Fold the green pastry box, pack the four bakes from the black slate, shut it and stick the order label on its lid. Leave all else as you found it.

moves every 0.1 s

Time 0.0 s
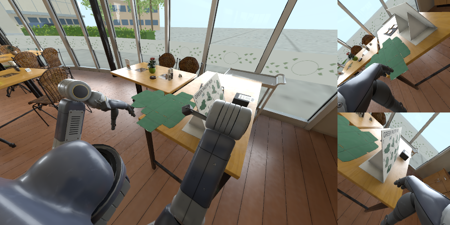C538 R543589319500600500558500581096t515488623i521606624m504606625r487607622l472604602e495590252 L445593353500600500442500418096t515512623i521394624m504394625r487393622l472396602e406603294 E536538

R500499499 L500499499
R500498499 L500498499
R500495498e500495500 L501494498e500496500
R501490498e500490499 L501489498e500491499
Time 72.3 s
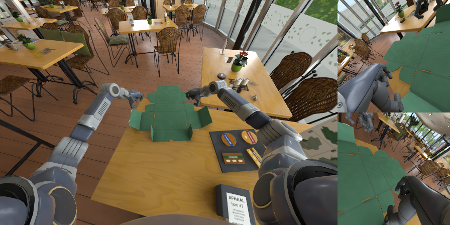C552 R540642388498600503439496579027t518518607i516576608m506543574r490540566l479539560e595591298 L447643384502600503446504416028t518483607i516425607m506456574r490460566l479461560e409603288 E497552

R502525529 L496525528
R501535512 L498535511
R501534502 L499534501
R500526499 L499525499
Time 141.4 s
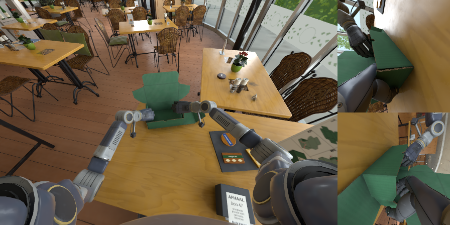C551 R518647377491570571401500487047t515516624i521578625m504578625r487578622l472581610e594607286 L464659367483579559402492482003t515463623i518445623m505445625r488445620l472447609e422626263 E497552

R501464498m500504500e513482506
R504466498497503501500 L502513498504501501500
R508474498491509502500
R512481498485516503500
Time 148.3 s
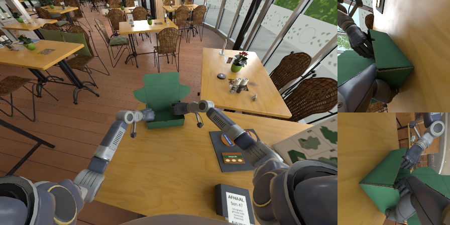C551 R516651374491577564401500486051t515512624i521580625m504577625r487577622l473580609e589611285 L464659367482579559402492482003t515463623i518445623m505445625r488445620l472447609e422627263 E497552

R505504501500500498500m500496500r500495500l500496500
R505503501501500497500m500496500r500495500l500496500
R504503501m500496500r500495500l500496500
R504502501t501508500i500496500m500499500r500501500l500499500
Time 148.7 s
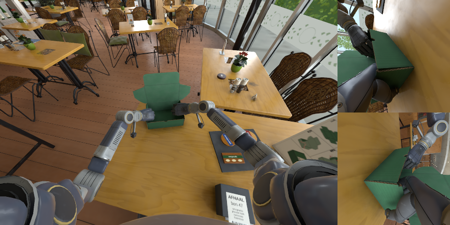C551 R518653374493576564401503486050t515513624i521582625m504573625r487570622l473575609e590611285 L464659367482579559402492482003t515463623i518445623m505445625r488445620l472447609e422627263 E497552

R504502501500500499500
R504502501500500500500t500508499i500495499m500497499r500502500l500499500
R504503501500500501500t500505499i500495499m500496499r500498500l500497500
R503503501499500502500t500504500i500495500m500495500
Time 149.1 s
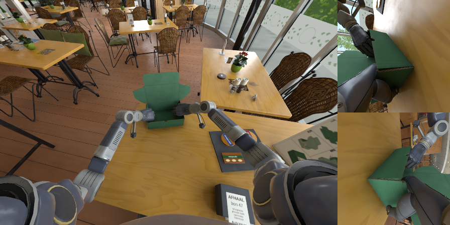C551 R519654374493576564401503486040t515521624i521579625m504573625r487572622l473574609e590612284 L464659367483579559402492482003t515463623i518445623m505445625r488445620l472447609e422627263 E497552

R502503501499501502500t500504500i500494500m500495499r500497500l500497500
R502503501t500505500i500494500m500494499
R502504501t500506499i500492499m500493499r500498500l500497500
R501503501500500500500t500506499i500492499r500498500
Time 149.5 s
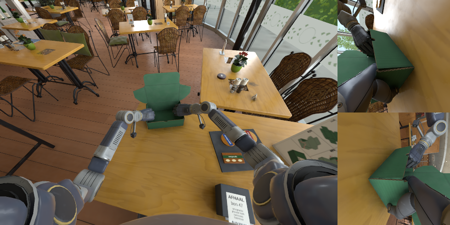C551 R520655374492577564401500486031t516528623i521576625m503571625r487568622l473570609e589613283 L464659367482579559402492482003t515463623i518445623m505445625r488445620l472446609e423626264 E497552

Rt500507499i500491499m501492499r500497500l500497500
Rt500507498i500492499r500497500
Rt501508498i500491499m501492498r500497500l500497500
R502501501t501509498i499490499m500491498
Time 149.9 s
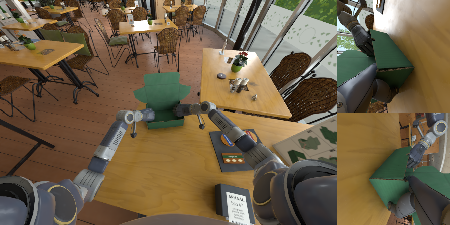C551 R520655374491577564401500486025t515531623i521573625m504568626r487565622l473567609e589613283 L464659367482579559402492482003t515463623i518445623m505445625r488445620l472446609e423627264 E497552

R502503501t501510498r500498500l500498500
R501505501t501511497i499490498m500491498r500498500l500498500
R501507501t502513496i500489497m500490497r500497500l500497500
R501509501t503514495m501490497
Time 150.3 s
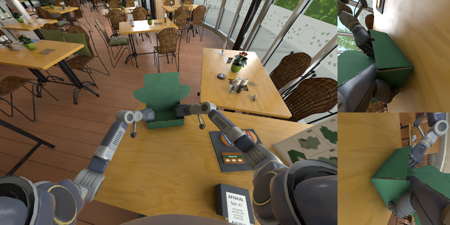C551 R520656375491577564401500486019t514533622i521569625m504566625r487563622l473565609e589613283 L464659367482579559402492482003t515463623i518445623m505445625r488445620l472446609e422626264 E497552

R500511501t504515495i500491498r501497499
R500513500t504516495r501497499l500499500 L501514498
R500516500t503516495i500491498m500492498
R500517500t504518494i500491498m500491498l500499500
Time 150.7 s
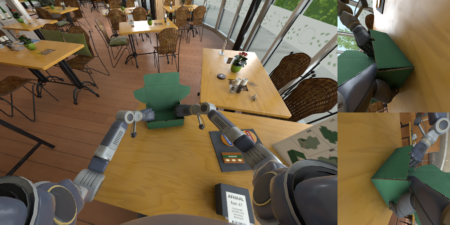C551 R520657375493577563401501488013t513534622i521563624m504561625r488560621l473562609e589613284 L464659368482578559402492482003t515463623i518445623m505445625r488445620l472446609e423626265 E497552

R500518500t504520493i500491497r500498499l500498500 L501515499
R500519500t505521492i499491497m500492497l500497500 L501515499
R500519500t505522491i499492497m500492497
Rt506523491i499492498
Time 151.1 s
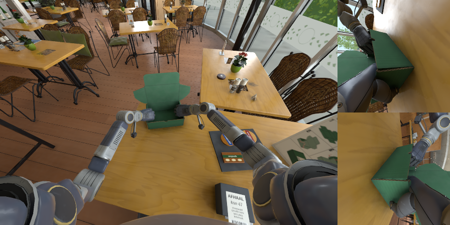C551 R520657376494578562401501489007t512536622i520558623m504557624r488558620l473559609e589613285 L464659368482578559402492481003t515463623i518445623m505445625r488445620l472446609e423627265 E497552

Rt506523491i500493498m501493497
Rt507524490i500493497m501493497r500499500
Rt507525490i500493497
R499518500t507525489
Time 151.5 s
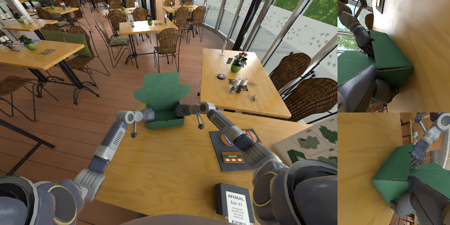C551 R521658376495578562401502490004t511537622i520556622m504556624r488558620l473559609e589613286 L464659368482578559402491481003t515463623i518445623m505445625r488445620l472447609e423627265 E497552

R499519500t507523490i500495498
R499520500t506517494i500498499m500496498
Rt506512496i500501500m500497499r500501501
Rt505509498i500502501m500498499
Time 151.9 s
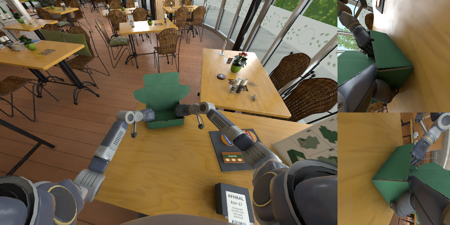C551 R521658376495578562401502490006t511536622i520557623m504556624r488558621l473559609e589613286 L464659368481578559402491481003t515463623i518445623m505445625r488445620l472447609e423627265 E497552

R499521499t505507499i500502501
Rt504505499i500503501m500499500
R500519500t504505499
Rt504505499i500502501
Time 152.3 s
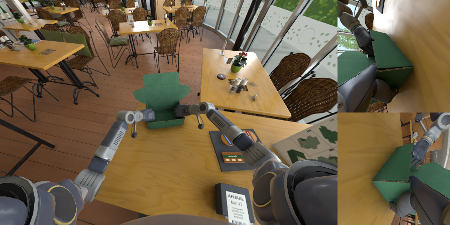C551 R520658376495579561401502489009t512534623i521560624m504556625r488559621l473559609e588613286 L464659368481578559402491481003t515463623i518445623m505445625r488445620l472447609e423627265 E497552

R501519500t504504499i500502500
R501520500
Rt503506499i500499500m500498500l500498500
R501520501
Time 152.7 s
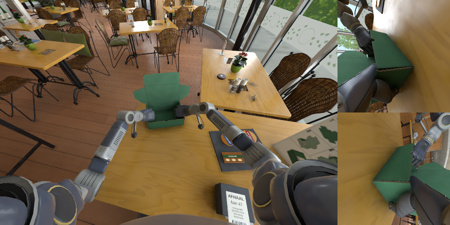C551 R520659376495579561401502489010t513533623i521561624m504555625r488559621l473559609e588613286 L464659368481578559402491481003t515463623i518445623m505445625r488445620l472447609e423627265 E497552

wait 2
Rt502506499 Lt506462478m500513494
Rt501503499 Lt502480492i501508497m500506497r500501500l500501500
Rt500499500m500501500 Lt500501500i500499500m501500500r500499500l500499500
Rt500498500i500502500m500502500r500502500l500502500 Lt500501500i500498500m501498500r500498500l500498500
Rt500497500i500504500m500503500r500504500l500504500 Lt500502500i499497500m500497500r500497500l500497500
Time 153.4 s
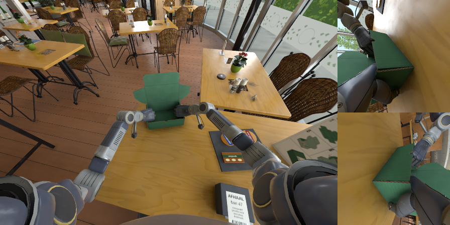C551 R520659376494580560401501489013t513531624i521561624m504556625r488560621l473558609e588613286 L465659367482579559402492481008t514467624i518444623m505443625r488444620l472445609e423627265 E497552

Rt500497500i500505500m500504500r500505500l500505500 Lt500502499i499496500m500496499r500496500l500496500
Rt501495500i500506500m500511500r500507500l500508500 Lt500508500i500489501m500490500r500491501l500489500
Rt501497500i500503501l500508500 Lt501509500i501490502m500491500r500491501
Rt501498500i500502501r500504500l500507500 Lt501508501i501494502l500491500
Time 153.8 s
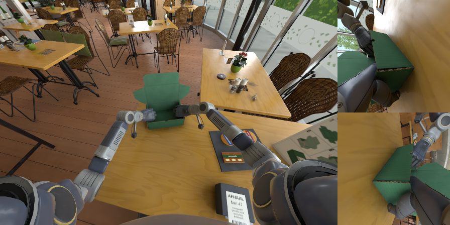C551 R520659376494580560401501489025t514527624i521567625m504566625r488567621l473567609e588613286 L465659367482579559402492481026t515475624i518434624m505433625r488434621l472435609e423627265 E497552

Lt501505501i502498501m499498500r499497500l500494500
Li502499501
R502514501506497502500 L499509501505502499500i502499500r500499500
R503506501507496503500 L498501500507503497500t500499500r500499500l500499500
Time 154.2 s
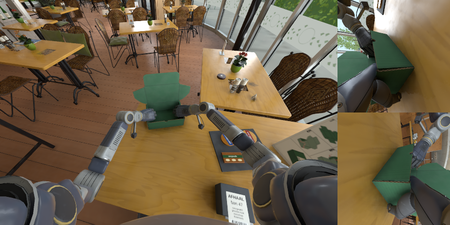C551 R520659375493579561401501488026t514526624i521567625m504568625r488568621l473570609e588613286 L465659367484579560402493482031t515478624i520433625m504432625r488432621l472430609e423627264 E497552

R504498501508495504500i500501500 L497492498508504496500t500497500
R505489500508495504500 L497484496507504495500t500497500
R506479495504497503500 L499474490502503495500t499497500
R503469487497499502500 L502465483495500496500t499499500i501499500m500499500r500499500l500499500
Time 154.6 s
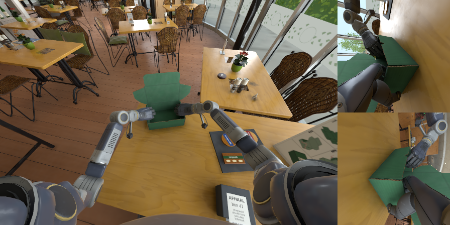C552 R521653373489576564401500484027t514526624i521568625m504568625r488568621l473570609e590613281 L464652363490577563401499485028t515475624i520433625m504432625r487432621l472430609e423628258 E497552

R506466482492501500500e516486503 L498463480490496496500
R512468480490501499500t501498500i500501500m500502500r500501500l500502500e518484502 L491467480488493495500m500499500
R518476481491507502500t501490500i500510500m500510500r500510500l500510500e515491492 L483472482487486492500
R522486485492518505500t500482500i500518500m500518500r500518500l499518500 L476477484485477489500
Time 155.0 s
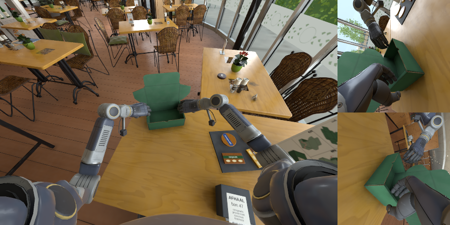C552 R528640364493585553400496494039t515520624i521574625m504574625r488574621l473577610e597608279 L459637354490589544405506468028t515475624i521432625m504431625r487431621l472429609e420626260 E497552

R530493485493525507500t500476500i500524500m500521501r500518501l500520498 L471480486483473487500
R540495484493529508500t500476500i500526499m500525500r500524501l500519495 L468480488483471486500
R546497484493531509500t500479499m500521500r500518500l500516493 L470480492485470485500
R549498483493532509500i500508499r500513499l500509496 L474480498488470485500
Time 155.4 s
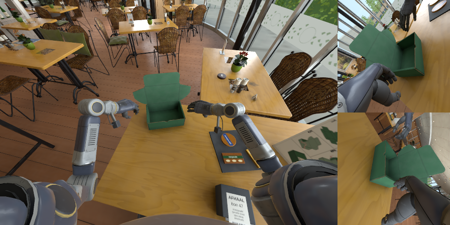C552 R547638358503590544409484539096t515491624i521603625m504603626r488601622l472601604e599615262 L446628349498598519432512428028t515475624i521432625m504431625r487431621l472429609e419625261 E497552

R550497483493533509500t500494499i500504500r500507499l499506497e490515460 L480480504491470485500e494496507
R550497483493533509500 L485480509495469484500e497497507
R551498483493532509500 L488479513497468484500e500498508
R551497483492532508500 L491479516497468484500
